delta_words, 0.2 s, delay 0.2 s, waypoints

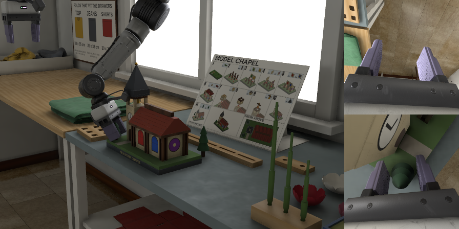R -176 412 1305, 47 88 -11, -23 0 -97, 48. L -433 101 1237, 0 100 0, -80 0 -60, 62. Base. Camera 459, 0 26 97, 100 -1 0

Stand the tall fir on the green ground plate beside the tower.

R up 16 tipaway 0 L down 1 tipaway 0 B499500500
